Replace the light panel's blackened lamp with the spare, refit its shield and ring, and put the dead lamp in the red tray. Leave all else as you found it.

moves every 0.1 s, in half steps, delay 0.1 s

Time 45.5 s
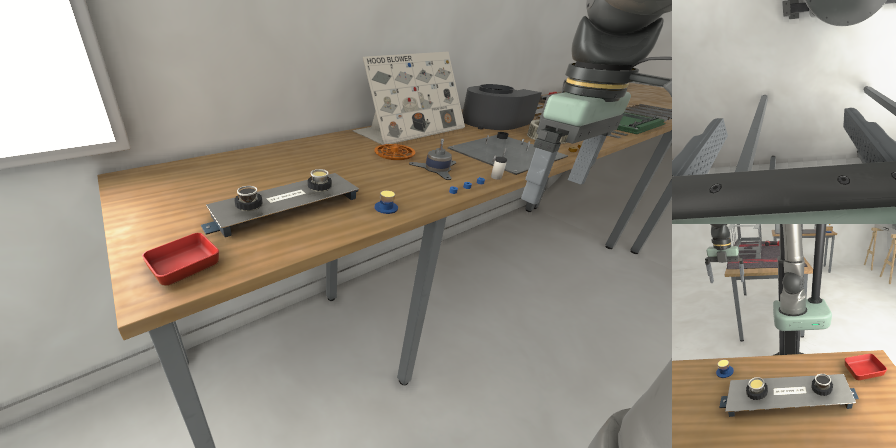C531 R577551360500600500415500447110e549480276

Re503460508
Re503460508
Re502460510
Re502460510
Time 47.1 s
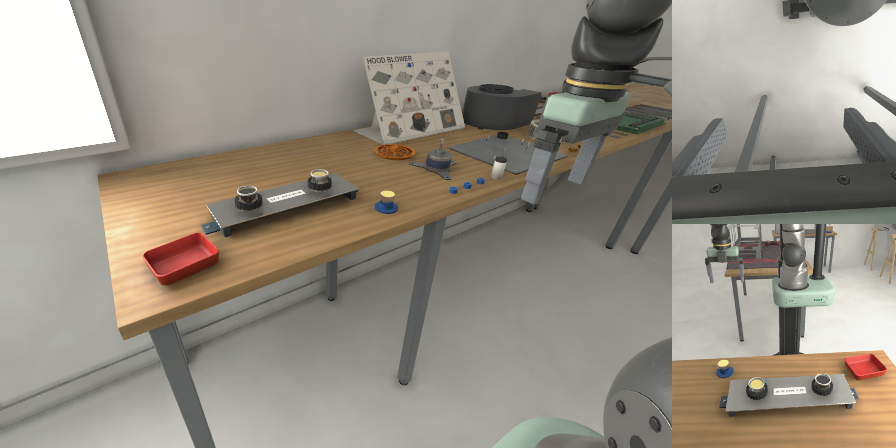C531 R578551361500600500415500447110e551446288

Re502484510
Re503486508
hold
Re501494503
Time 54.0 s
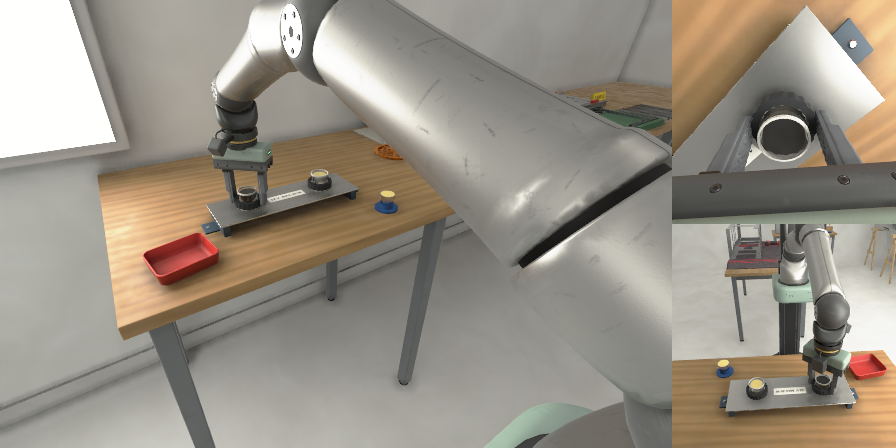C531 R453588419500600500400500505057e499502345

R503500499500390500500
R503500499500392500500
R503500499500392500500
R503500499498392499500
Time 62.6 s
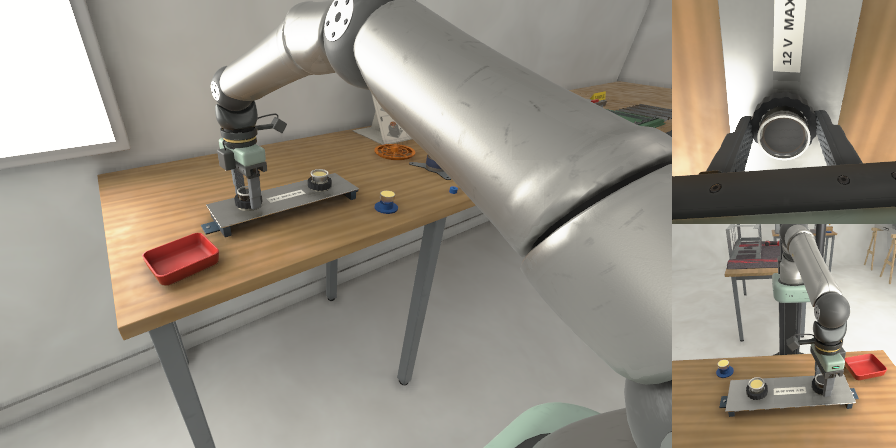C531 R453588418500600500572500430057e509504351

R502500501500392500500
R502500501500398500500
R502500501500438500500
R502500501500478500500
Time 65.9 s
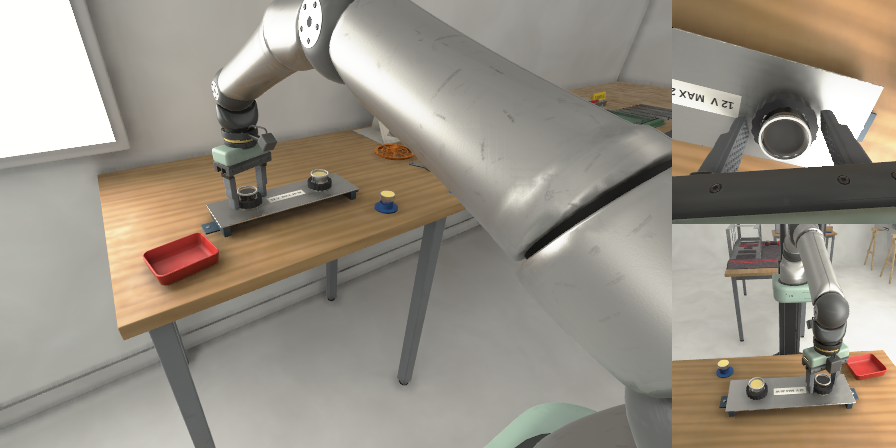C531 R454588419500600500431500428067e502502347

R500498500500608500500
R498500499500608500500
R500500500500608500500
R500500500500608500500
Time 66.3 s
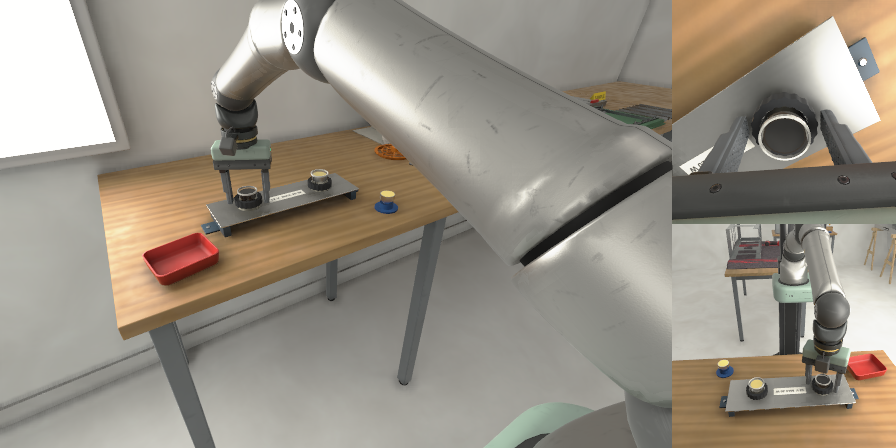C531 R454588418500600500400500503067e499501345

R500500500500610500500
R500500500500608500500
R500500500500608500500
R500500500500608500500
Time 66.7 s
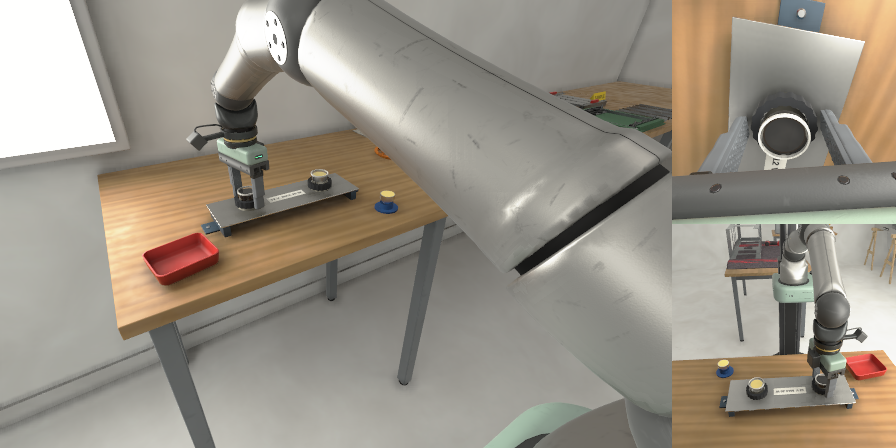C531 R454588418500600500435500576067e495502343

R500500500500608500500
R500502500500608500500
R500502500500610500500
R500500500500608500500
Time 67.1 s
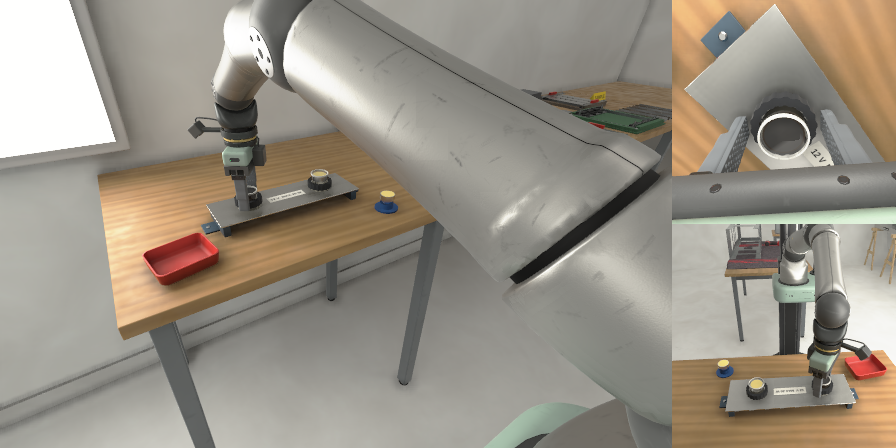C531 R454588418500600500513500599067e492503341

R500500500500578500500
R500500500500534500500
hold
R500500500500500500460
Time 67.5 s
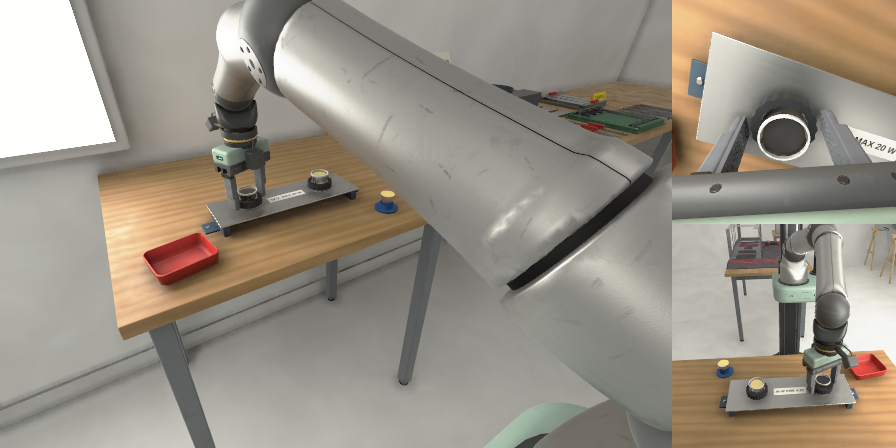C531 R454588418500600500557500583067e490504340

R500500500500500500460
R500500500500500500460
R500500500500500500490
R500500500500500500490
R500500500500470500490
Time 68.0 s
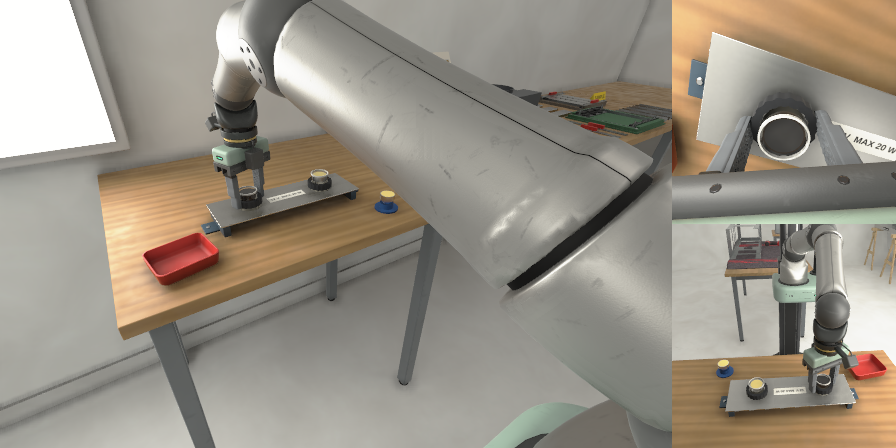C531 R454588418500600500557500582057e490504340

R500500500500426500500
R500500500500400500500
R500500500500392500500
R500500500500392500500
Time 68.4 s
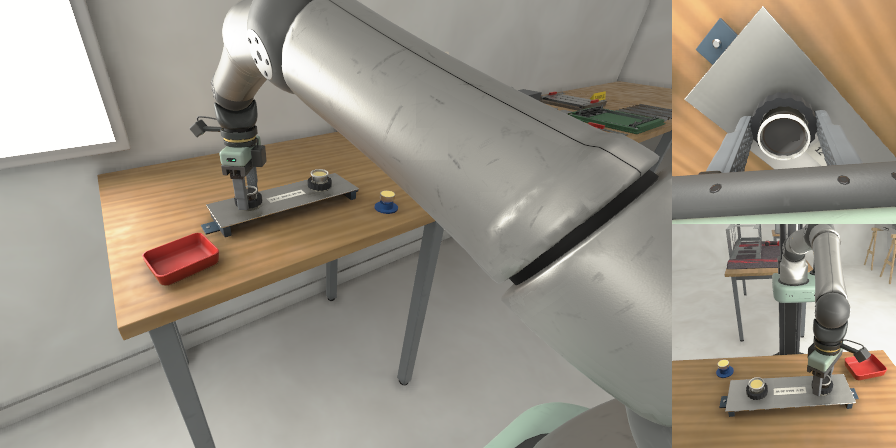C531 R454588418500600500502500600057e491503341

R500500500500390500500
R500500500500390500500
R500500500500392500500
R500500500499392502500
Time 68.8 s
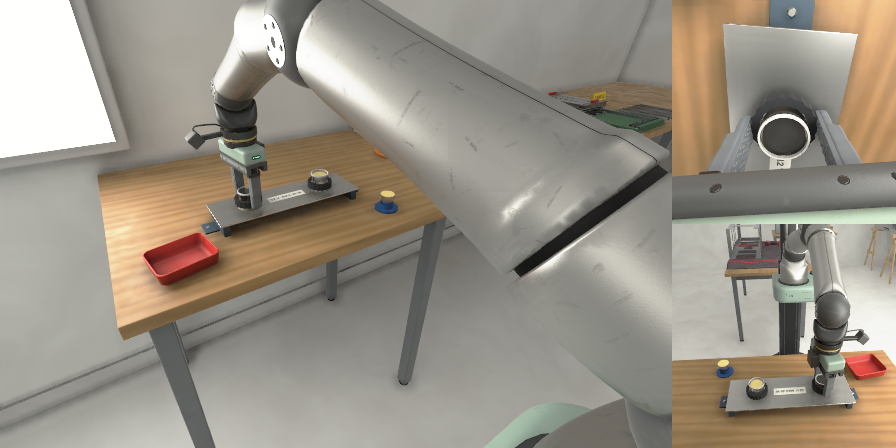C531 R454588418500600500427500568057e495502343

R500500500500392500500
R500500500500392500500
R500500500500392500500
R500500500500390500500
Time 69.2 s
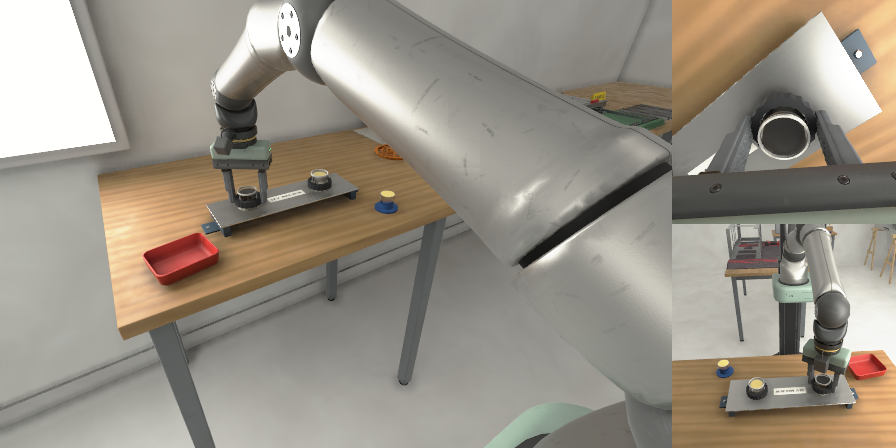C531 R453588419500600500400500492057e498502345

R500500500500390500500e523502516
R500500500500392500500
R500500500500392500500
R500500500500392500500
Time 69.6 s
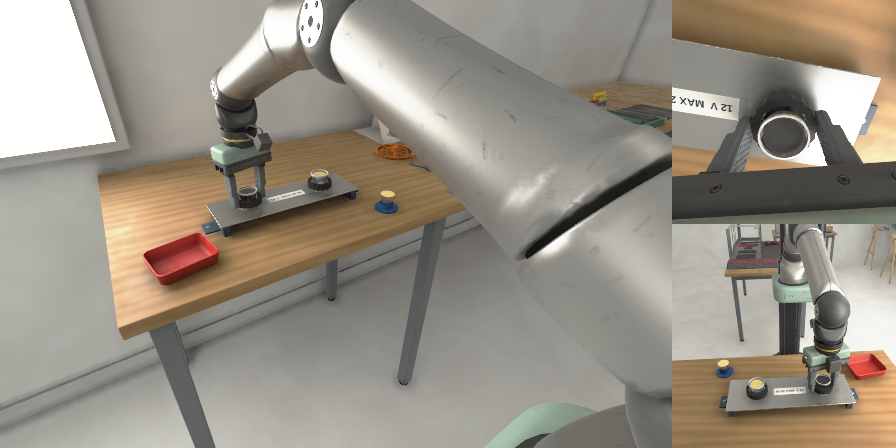C531 R453587419500600500440500420057e503502347

R500500500500392500500
R500500500500392500500
R500500500500392500500
R500500500500392500500
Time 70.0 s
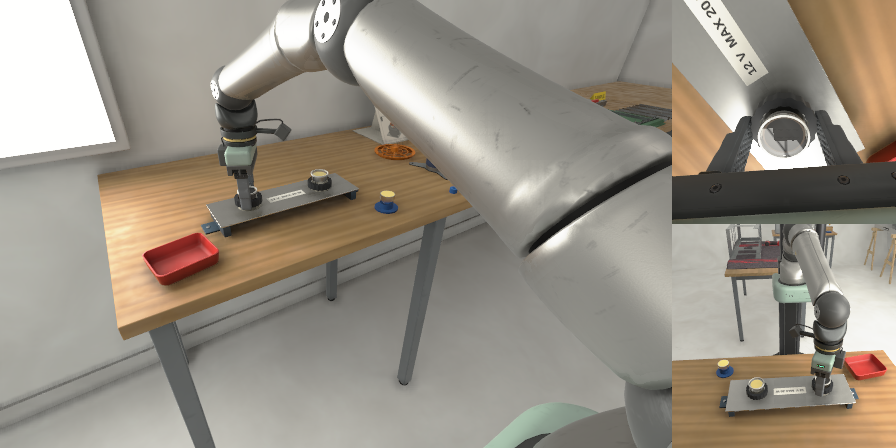C531 R453587419500600500519500402057e506502349

R500500500500392500500
R502500501500390500500
R500500500500390500500
R500500500500392500500
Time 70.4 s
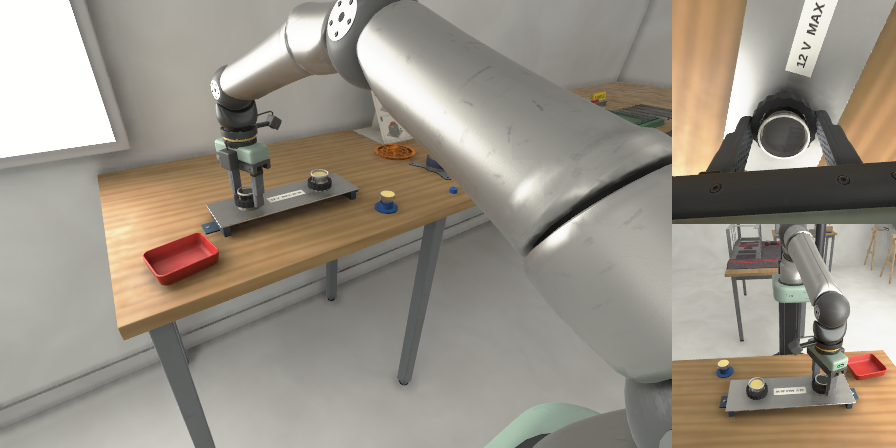C531 R453587419500600500586500449057e509504351

R500502500500392500500
R500502500500420500500
R501500498500466500500
hold
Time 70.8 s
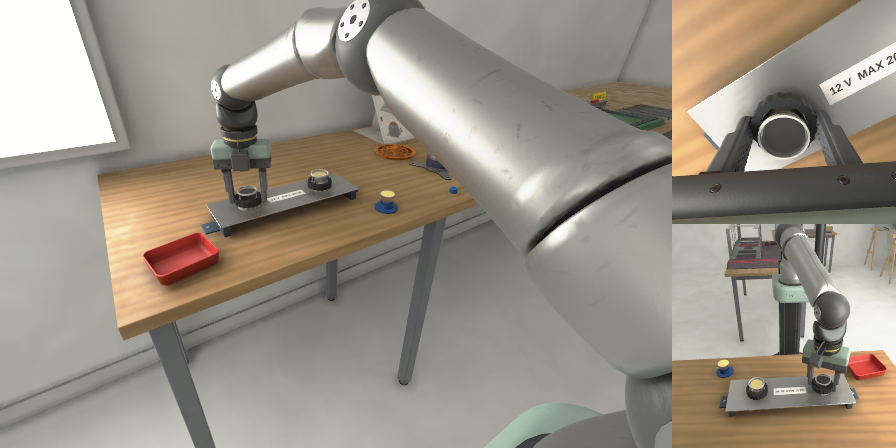C531 R453587419500600500599500512057e511505353

R500500500500500500500
hold
R500500500500500500510
R500500500500500500507
hold
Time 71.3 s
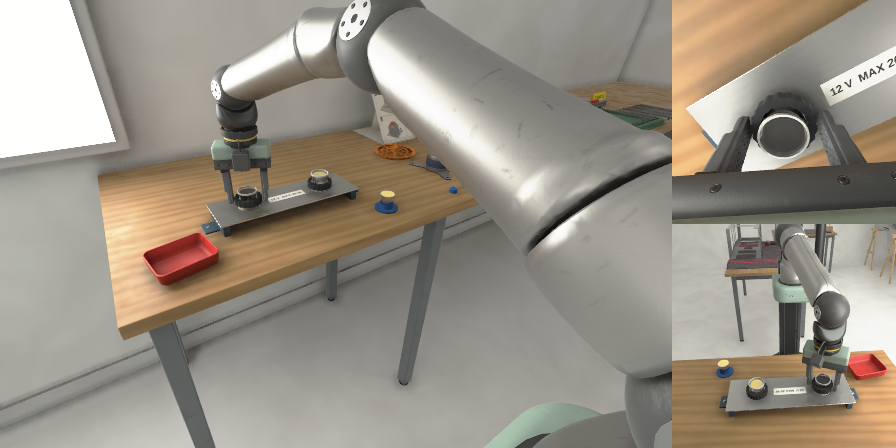C531 R454587418500600500599500513065e512505353

R500492500
R500476500
R500474500
hold
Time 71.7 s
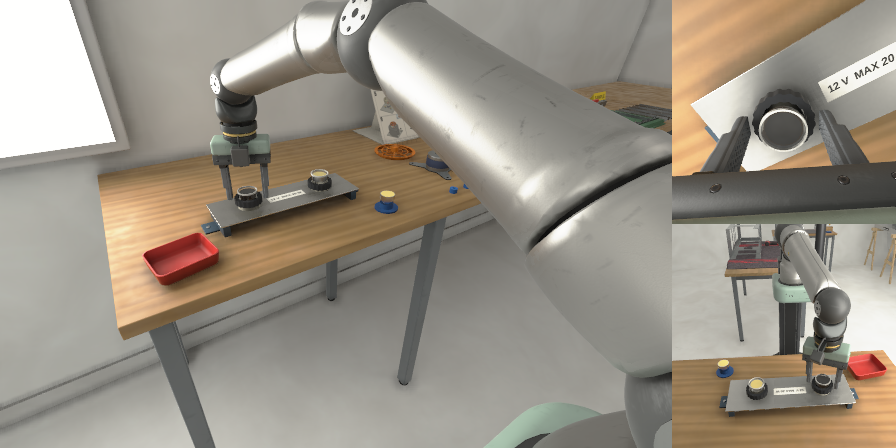C531 R454584418500600500599500513064e512504353

hold
R498500499500500500471
hold
hold
hold
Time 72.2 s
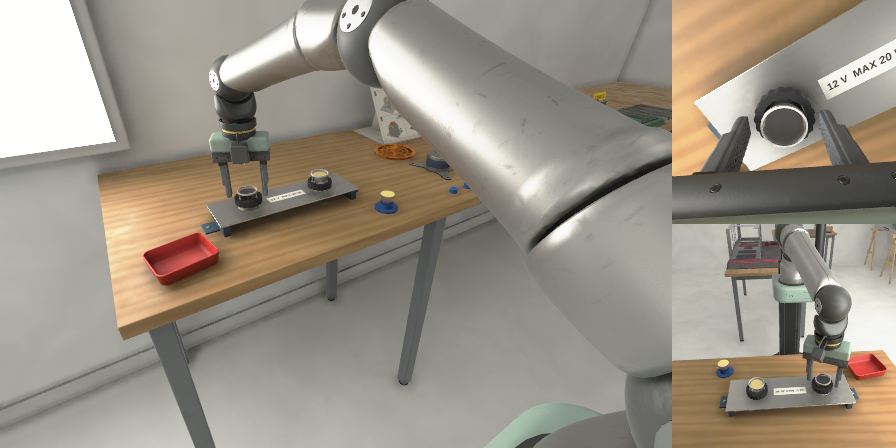C531 R453583418500600500599500513064e512503352

hold
hold
hold
R500500500500500500493
R500500500500500500504
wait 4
R500492500
R500486500
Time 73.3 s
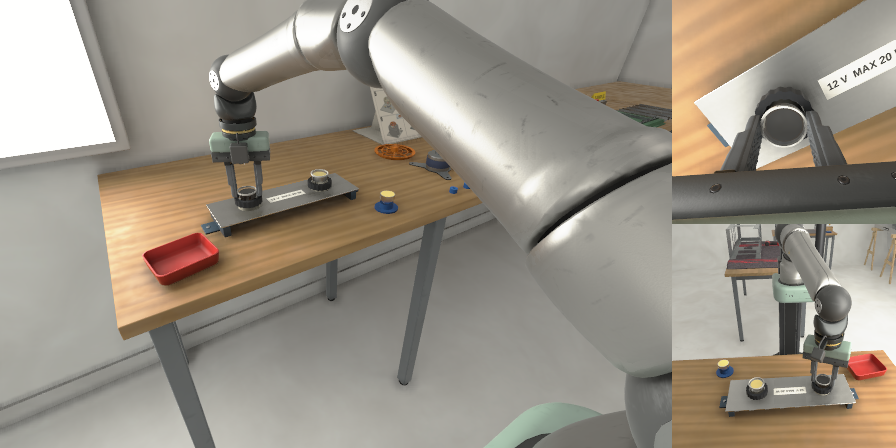C531 R453583418500600500599500513041e512503352

R500488500
hold
R500498500
R500496500
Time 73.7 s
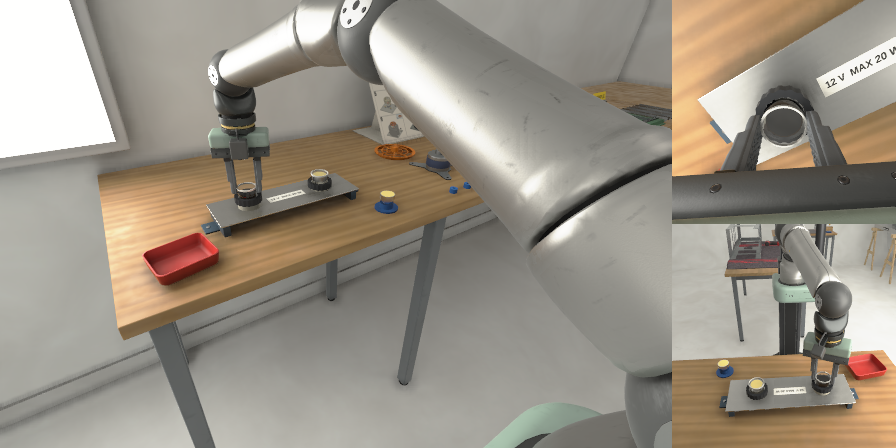C531 R453581418500600500599500513041e512503352

hold
hold
hold
R500480500
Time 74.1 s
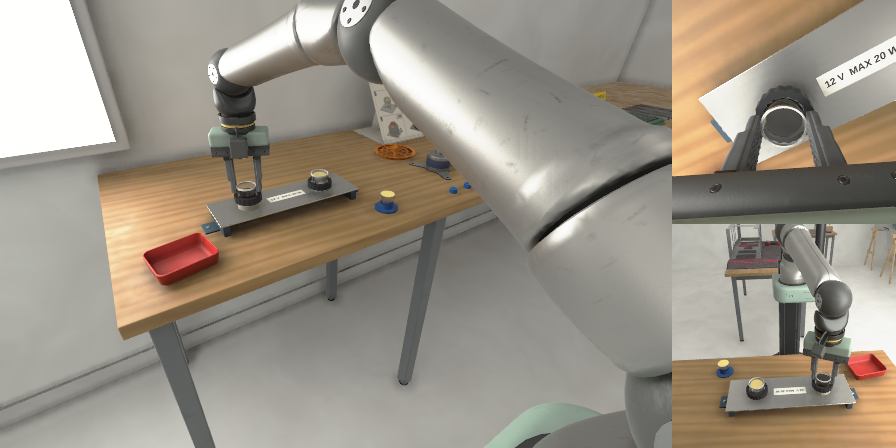C531 R453581418500600500599500513041e512502352

R505460503
R529458518500506500500
R556472536500514500500
R575500547500516500500
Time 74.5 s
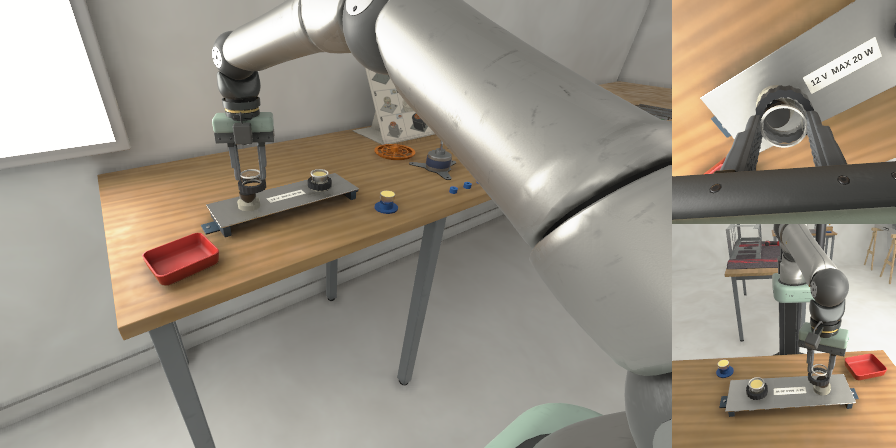C531 R458574421500600500600500510041e513500352

R579526547500514500500
R559548535
R531556519500502500500
R510548507
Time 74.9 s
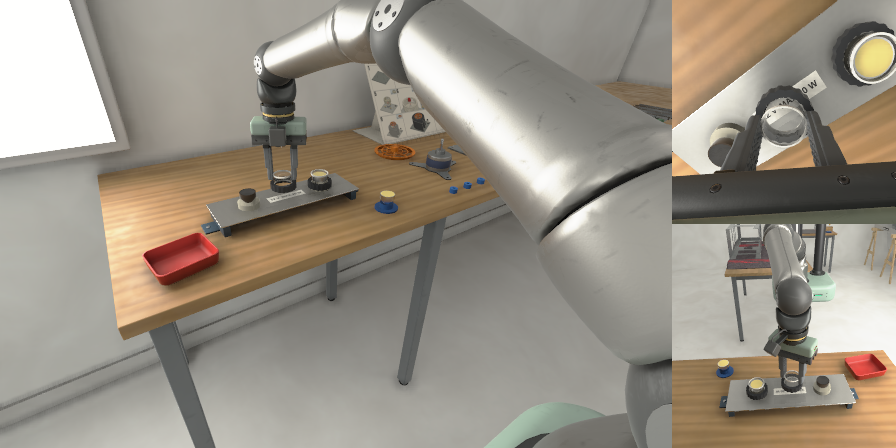C531 R472580430500600500600500502041e520503355

R504532502
R501514498
R500504500500500500517
hold
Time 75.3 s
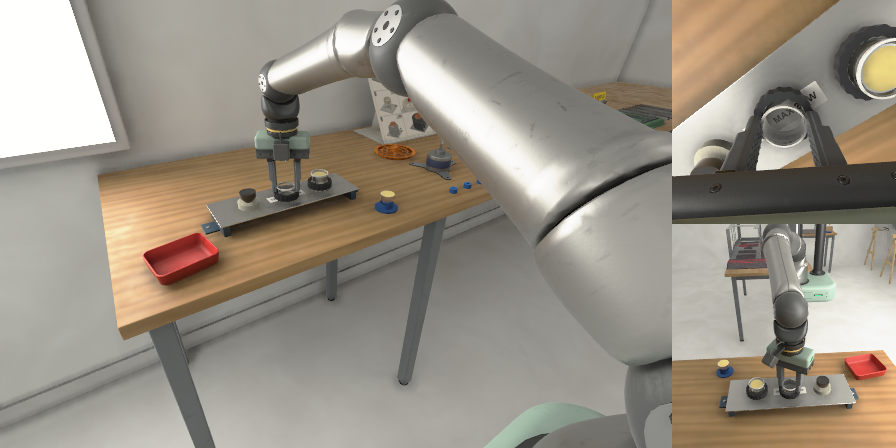C531 R473586430500600500600500502041e521506357

hold
R498500499
hold
hold
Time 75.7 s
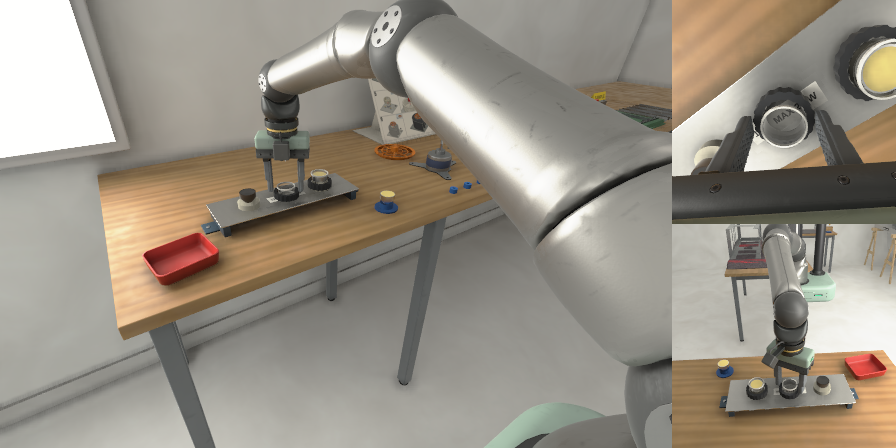C531 R473586430500600500600500502058e521507357

hold
R500486500
R496472498500500500496
R479458488500494500500
R456456472500488500500
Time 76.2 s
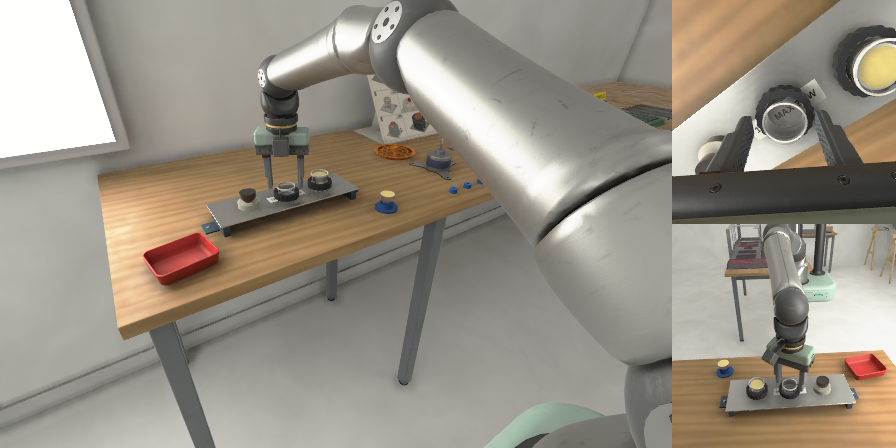C531 R472583430500600500600500502056e521505356

R435472460500488500500
R426494455500488500500
R437520461500490500500
R456534472500494500500
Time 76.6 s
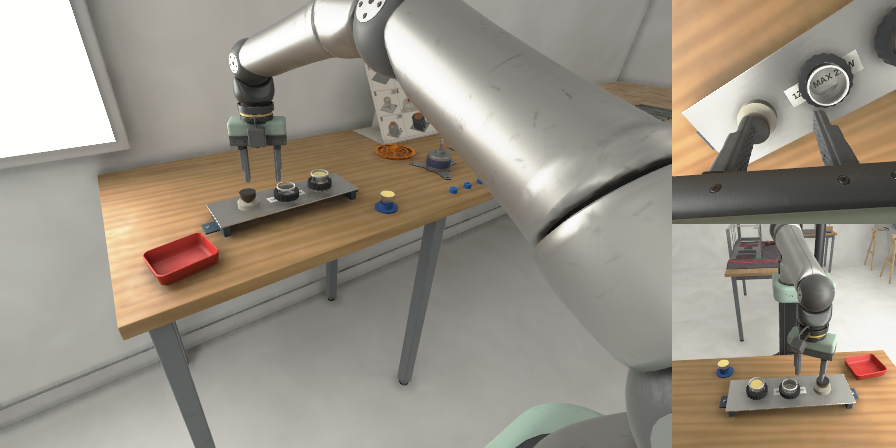C531 R459577422500600500599500511054e515501353

R477540487
R494536495
R502520501
hold
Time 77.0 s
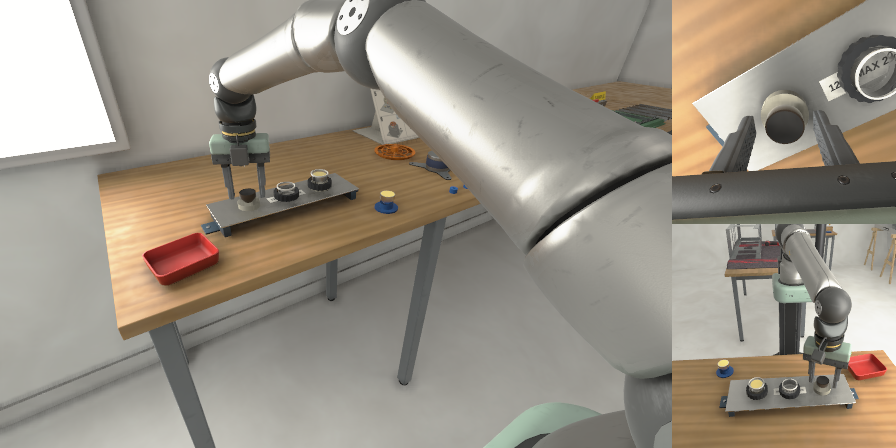C531 R453585418500600500599500513054e511504352

hold
R501500498500500500460
R500500500500500500460
R500500500500500500460
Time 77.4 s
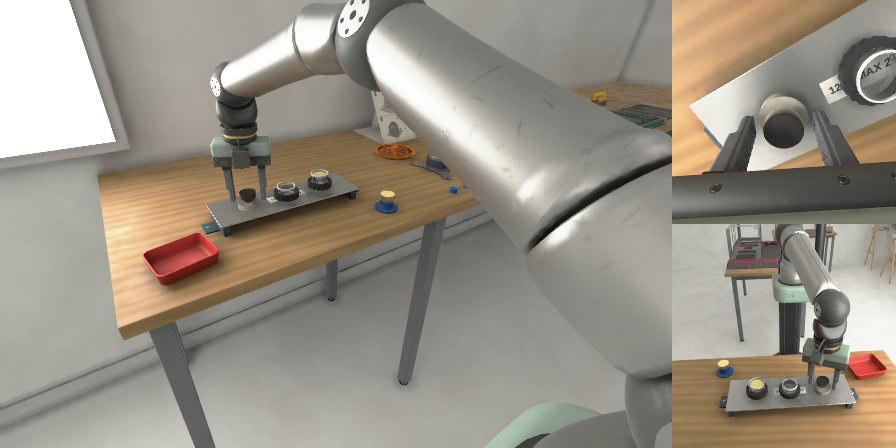C531 R454586418500600500599500513046e511504353

R500500500500500500490
R500500500500500500490
R500500500500500500490
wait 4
R500488500
R500478500
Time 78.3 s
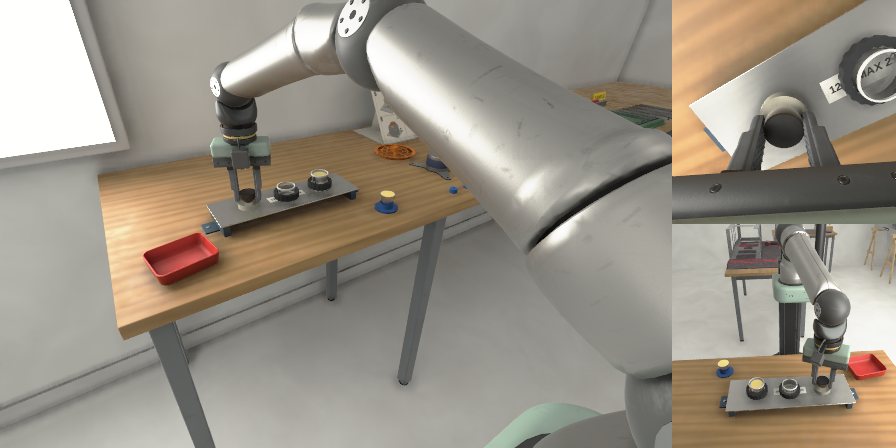C531 R453586418500600500599500513033e511504353

R500468500
R499468497
R494464490498496499500
R489452477500490500500
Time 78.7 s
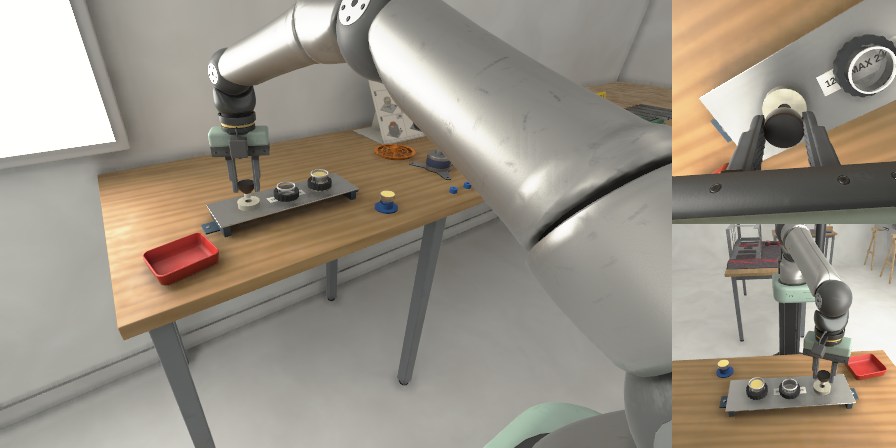C531 R453580418500600500599500514033e512502352

R473460449500488500500e508454484
R460474425500490500500
R453488413500490500500
R451496408500490500500
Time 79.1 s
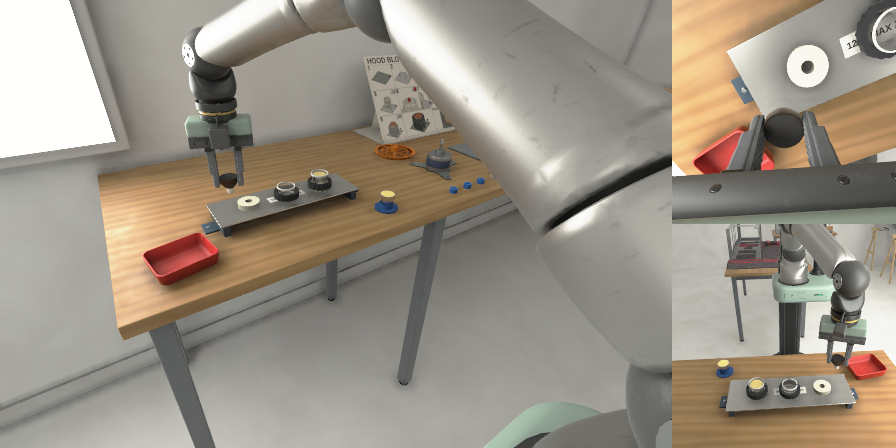C531 R447572405500600500598500522033e513492348

R453502409498490499500
R453506409498490499500
R456522417500490500500
R461540428500488500500
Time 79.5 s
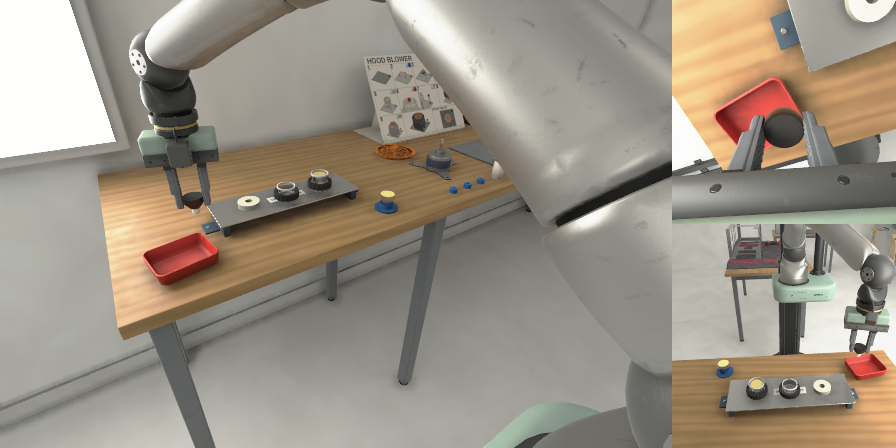C531 R436573385500600500596500530033e509484341

R477548456500490500500
R490546480500490500500
R498526495
hold
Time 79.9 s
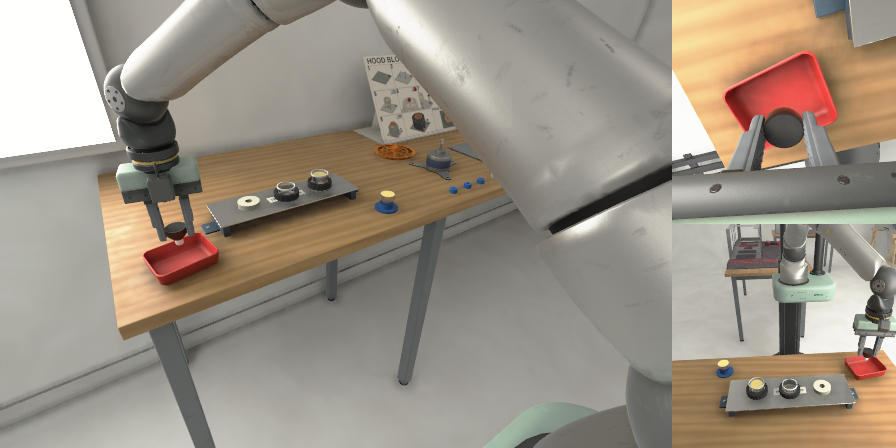C531 R432583376500600500593499537033e505485340

hold
hold
R500512500
R500524500
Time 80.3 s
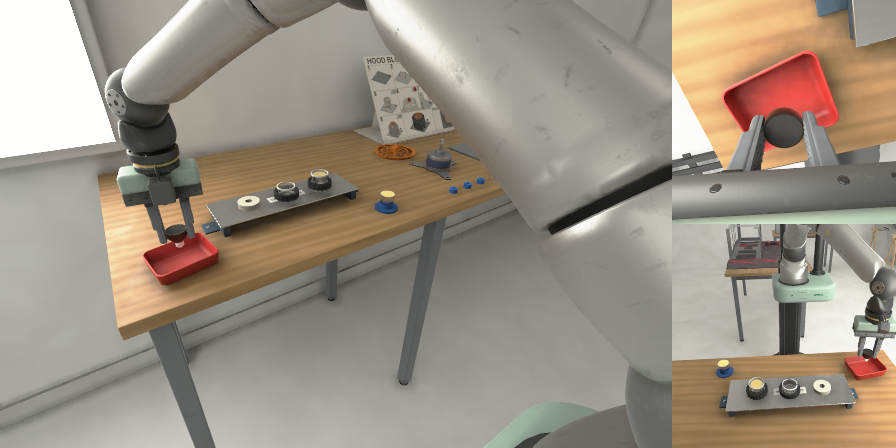C531 R432583376500600500593500537033e505485340

R500532500
R500534500
R500530500
R500524500
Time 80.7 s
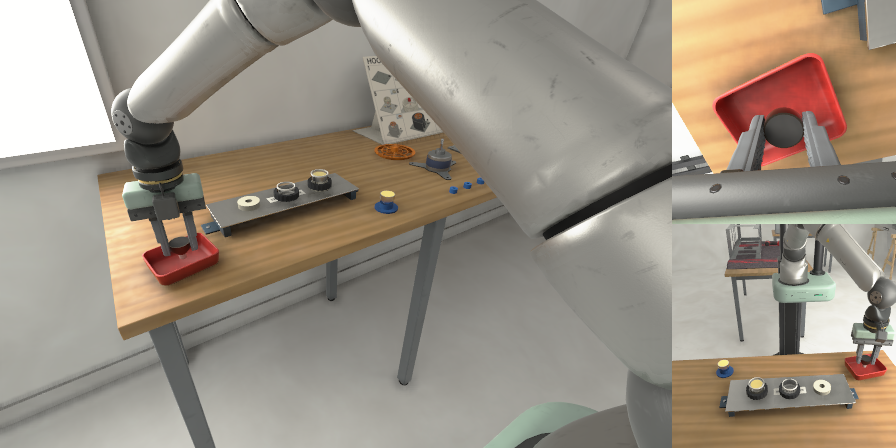C531 R432590376500600500593500537033e504488341

hold
R500504500500500500512
hold
hold
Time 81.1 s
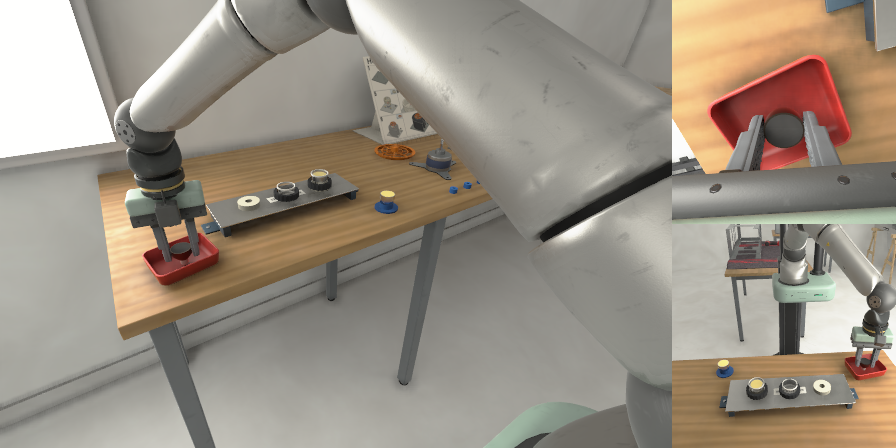C531 R432593376500600500593500537045e503490342

hold
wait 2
R500482500
R504460502500502500510
R515436510500506500500
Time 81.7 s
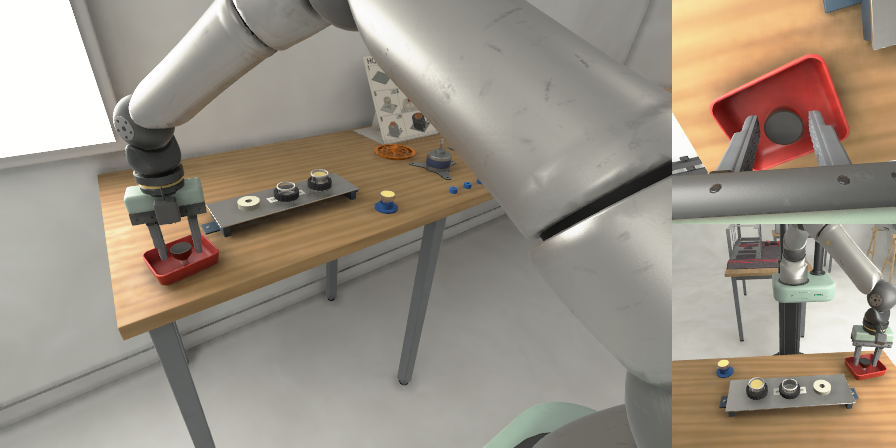C531 R432590376500600500593500537045e503489342

R533424518500512500500
R560440531499516502500
R583466544500516500500
R593486551498516499500
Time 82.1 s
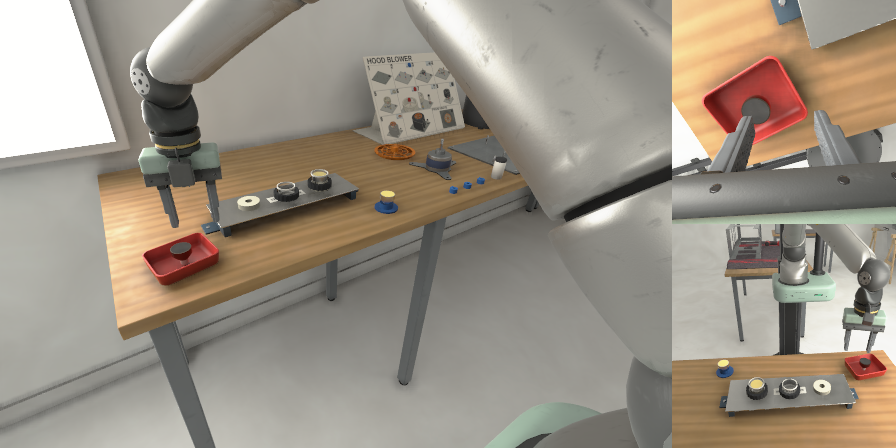C531 R442576382500600500596500528055e511480340

R594496550498516499500
R596500550500516500500
R596500550500516500500
R596500550500516500500
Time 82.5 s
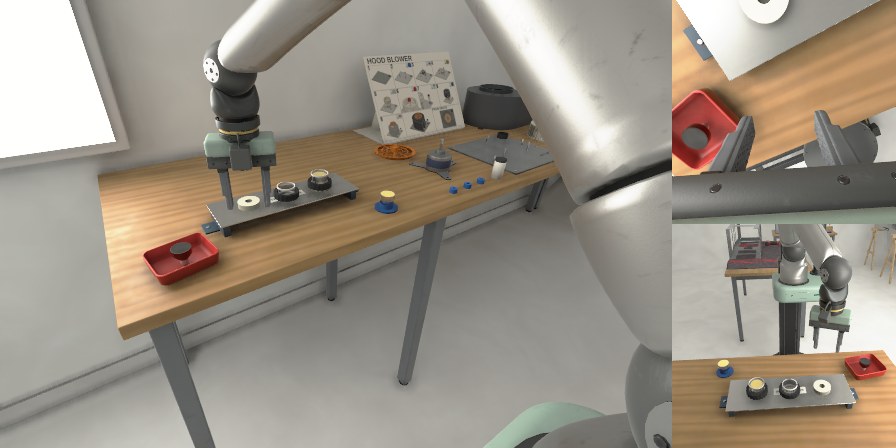C531 R463575393500600500599500516055e524476342

R596500550500516500500
R596500550500516500500
R596500550500516500500
R595500552501516498500
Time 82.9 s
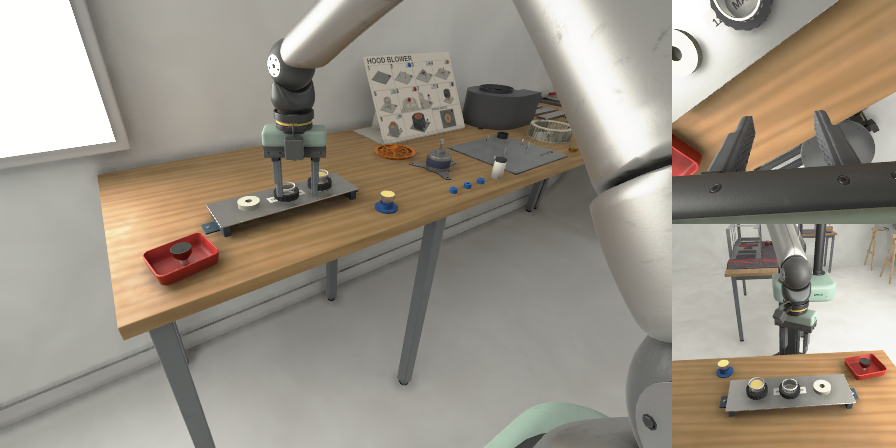C531 R484575405500600500600500503055e535475343

R595500552501516498500
R596502550500516500500
R596500550500516500500
R594500550500516500500
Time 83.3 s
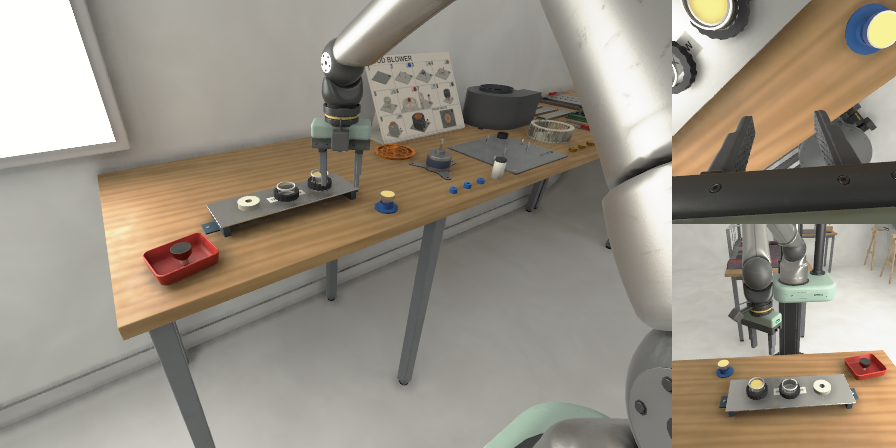C531 R506575416500600500600500491055e545477345

R594502550500516500500
R594514550500516500500
R583526544500516500500
R555538529501516498500
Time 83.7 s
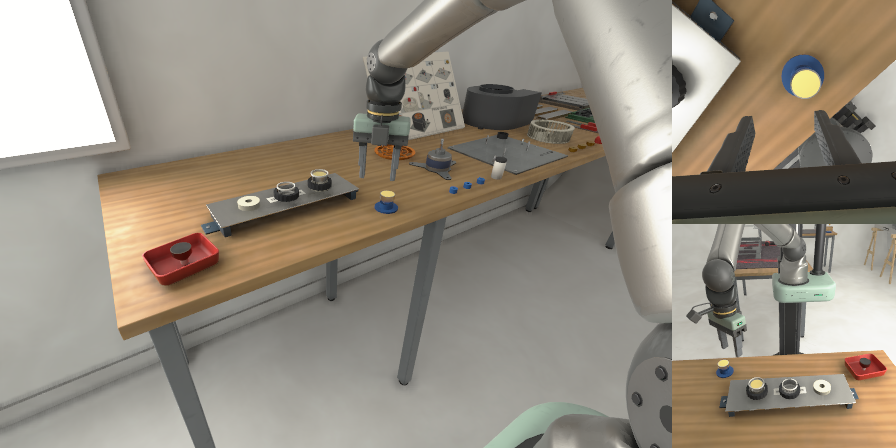C531 R526577427500600500598500478055e554482349

R526540515501514498500
R506526505500508500500
hold
hold
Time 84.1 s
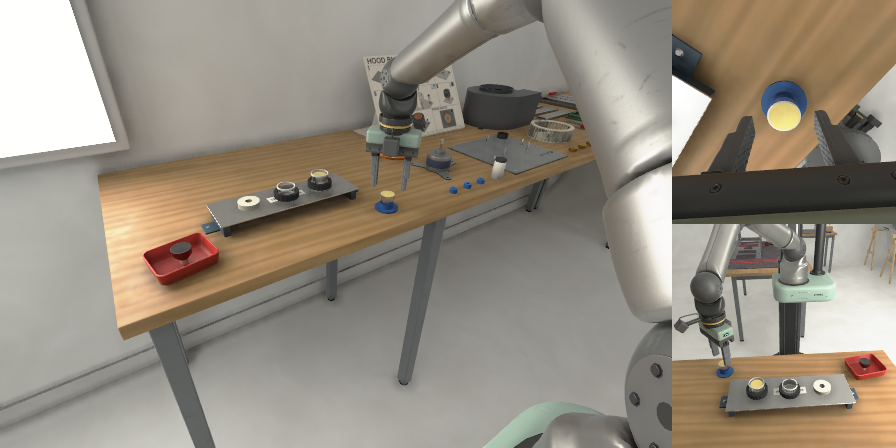C531 R532584431500600500595500470055e556488352

hold
R499520497
R498536495
R498540495
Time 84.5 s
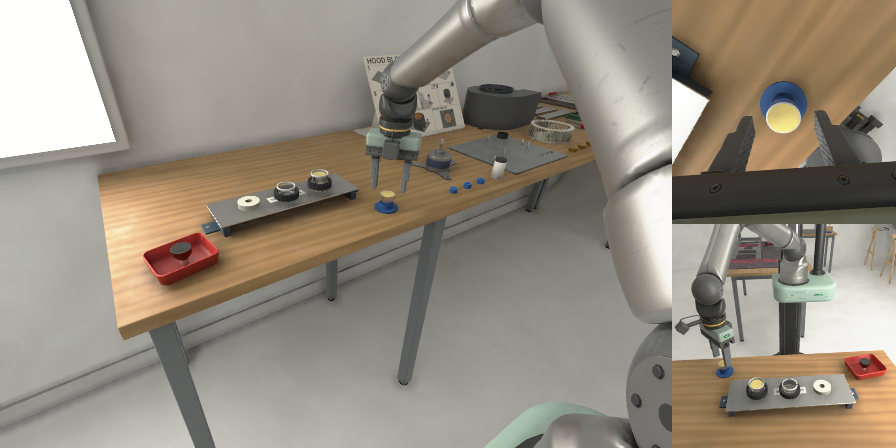C531 R532587430500600500595500470055e556488352

R499532497
R500518500
hold
hold
